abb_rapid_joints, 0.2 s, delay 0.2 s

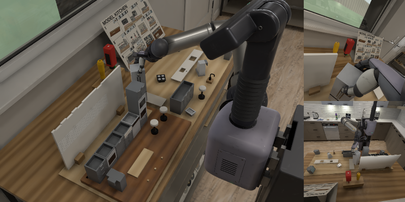R joints 139 65 36 111 -118 -58 111, 549 -286 225, 30 26 -92, 64 -77 0, 49, tips 13 8 105, 17 69 105, 3 69 105, -11 70 102. Torso joints 827. Base. Camera -6 547 993, 37 -62 -69, -88 -48 -4
MoveAbsJ [139.1,64.8,35.9,111.5,-117.5,-58.3,111.1], vmax, fine, tool0;
g_MoveTo 48.5;
Set_thumb [12.7,8.2,104.6];
Set_index [17.4,69.1,105.2];
Set_middle [3.1,69.5,105.0];
Set_ring [-10.7,69.7,101.8];
Set_torso [826.6];
Set_base [0.0,0.0,0.0];

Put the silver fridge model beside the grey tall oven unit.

MoveAbsJ [146.3,77.7,33.6,115.0,-101.7,-46.2,66.9], vmax, fine, tool0;
g_MoveTo 33.8;
Set_thumb [13.7,32.2,100.6];
Set_index [17.4,55.6,103.3];
Set_middle [3.3,61.0,103.3];
Set_ring [-10.5,66.7,101.5];
Set_base [0.0,0.1,0.0];
